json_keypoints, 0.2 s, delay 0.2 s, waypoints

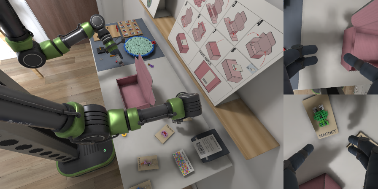R 635 -202 64, 1 -2 -100, -47 -89 1, 70, tips 0 -44 145, 12 43 147, -12 43 147. L 445 186 116, 36 -18 -92, 2 -98 20, 46, tips 0 32 129, 12 -31 130, -12 -31 130. Base. Camera 346 -415 723, 20 49 -85, 95 -32 3
{"right": {"points": [633.3, -199.8, 184.4, 655.5, -162.2, 64.0, 613.7, -241.6, 64.9], "thumb": [0.0, -43.9, 145.3], "index": [11.5, 42.8, 146.8], "middle": [-11.5, 42.9, 147.0]}, "left": {"points": [402.0, 207.5, 226.5, 445.6, 153.8, 123.0, 444.4, 218.7, 110.0], "thumb": [0.0, 32.1, 129.4], "index": [11.5, -31.3, 130.2], "middle": [-11.5, -31.0, 130.3]}, "base": [0.0, 0.0, 0.000]}

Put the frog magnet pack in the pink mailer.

{"right": {"points": [642.2, -198.9, 171.7, 664.8, -162.0, 51.3, 623.1, -240.3, 52.2], "thumb": [0.0, -43.8, 145.0]}, "left": {"points": [399.1, 213.3, 228.5, 442.0, 158.6, 125.1, 440.9, 223.8, 111.6], "thumb": [0.0, 32.7, 130.0], "index": [11.5, -30.8, 129.8], "middle": [-11.5, -31.6, 129.8]}, "base": [0.1, 0.0, 0.000]}
